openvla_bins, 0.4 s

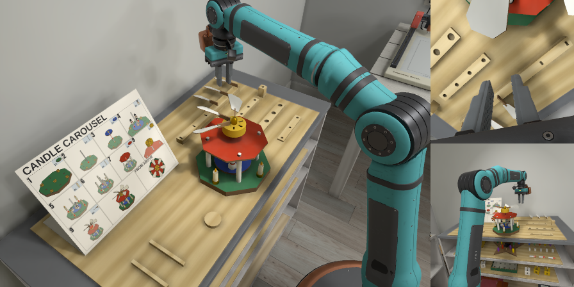R 28 -206 1076, 1 74 67, -89 32 -33, 23. Base. Camera 834, 0 -72 -70

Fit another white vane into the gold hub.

114 127 216 129 84 84 55 128 128 128
